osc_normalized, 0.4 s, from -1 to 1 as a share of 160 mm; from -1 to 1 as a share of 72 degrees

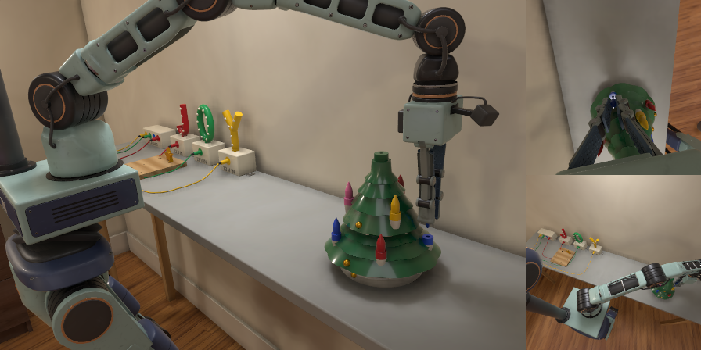R 412 -540 129, -1 0 -100, -98 -20 1, 12. Base. Camera -198 -901 438, 57 76 -32, 78 -62 -8

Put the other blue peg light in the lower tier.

[0.005, -0.001, -0.024, 0.000, 0.000, 0.000, 0.88, 0.000, 0.000, 0.000]
